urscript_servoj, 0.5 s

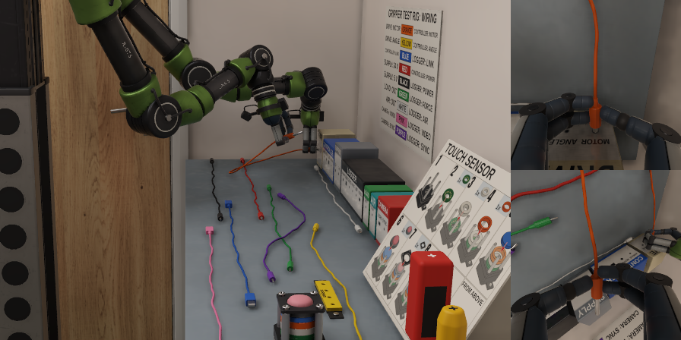R joints -39 22 92 -24 -110 -38, 568 116 132, 46 37 -81, 14 87 47, 7, tips 0 -12 126, 12 10 129, -12 13 130. L joints 8 35 57 -39 -83 -103, 670 377 39, -1 0 -100, 11 99 0, 7, tips 0 13 126, 12 -11 129, -12 -12 130. Torso joints 690. Base. Camera 294 -1852 527, 9 97 -23, 100 -9 1
servoj([-0.6758, 0.3875, 1.6085, -0.4189, -1.9272, -0.6686]) # right
rq_move(242) # right
set_thumb([0.000, -0.012, 0.126]) # right
set_index([0.012, 0.010, 0.129]) # right
set_middle([-0.012, 0.013, 0.130]) # right
servoj([0.1449, 0.6149, 0.9945, -0.6791, -1.4506, -1.7990]) # left
rq_move(241) # left
set_thumb([0.000, 0.013, 0.126]) # left
set_index([0.012, -0.011, 0.129]) # left
set_middle([-0.012, -0.012, 0.130]) # left
set_torso([0.690])
set_base([0.000, 0.000, 0.0000])

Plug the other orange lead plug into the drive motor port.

servoj([-0.6744, 0.3904, 1.6026, -0.4177, -1.9249, -0.6687]) # right
rq_move(255) # right
set_thumb([0.000, -0.001, 0.119]) # right
set_index([0.012, 0.001, 0.124]) # right
set_middle([-0.012, 0.002, 0.124]) # right
servoj([0.1411, 0.6721, 0.8995, -0.6824, -1.4188, -1.7689]) # left
rq_move(255) # left
set_thumb([0.000, 0.002, 0.119]) # left
set_index([0.012, -0.001, 0.125]) # left
set_middle([-0.012, -0.001, 0.124]) # left
set_base([0.000, 0.000, -0.0001])
